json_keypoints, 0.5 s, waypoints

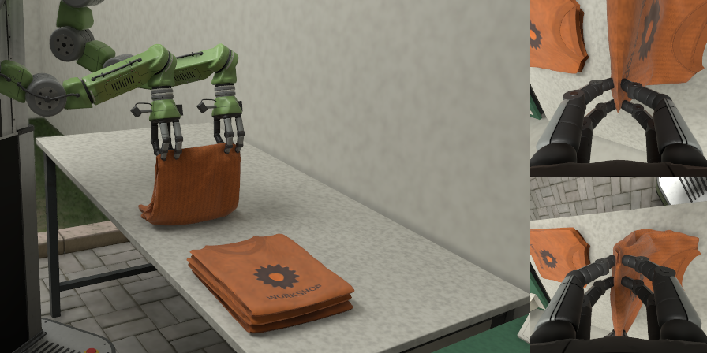R 443 73 225, 25 -19 -95, -75 58 -31, 5, tips 18 -9 147, 18 12 145, -18 10 146, -18 -11 146. L 561 222 226, 25 -20 -95, -75 58 -32, 3, tips 18 7 146, 18 -12 146, -18 -8 147, -18 11 146. Base. Camera 1247 -1378 775, -32 89 -34, 93 36 8
{"right": {"points": [413.3, 95.6, 339.3, 452.5, 65.5, 229.3, 434.1, 79.7, 221.5], "thumb": [17.9, -8.8, 147.0], "index": [18.4, 11.7, 145.2], "middle": [-18.4, 10.2, 145.9], "ring": [-18.4, -11.3, 146.4]}, "left": {"points": [530.5, 245.9, 339.7, 552.3, 229.0, 222.4, 569.4, 215.8, 229.7], "thumb": [18.3, 7.2, 145.7], "index": [18.4, -11.6, 146.5], "middle": [-18.4, -7.8, 146.5], "ring": [-18.4, 10.7, 145.7]}, "base": [0.0, 0.0, 0.000]}

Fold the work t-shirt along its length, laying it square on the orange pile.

{"right": {"points": [460.7, 64.8, 301.3, 493.5, 40.4, 188.0, 478.1, 52.2, 182.8], "thumb": [18.1, 18.8, 130.4], "index": [18.4, -22.5, 124.7], "middle": [-18.4, -25.6, 122.8], "ring": [-18.4, 24.5, 123.2]}, "left": {"points": [569.4, 211.6, 301.9, 586.4, 198.3, 183.5, 601.7, 186.5, 188.7], "thumb": [18.3, -16.5, 131.8], "index": [18.4, 24.0, 124.1], "middle": [-18.4, 28.1, 122.6], "ring": [-18.4, -23.6, 124.2]}, "base": [0.1, 0.0, 0.000]}
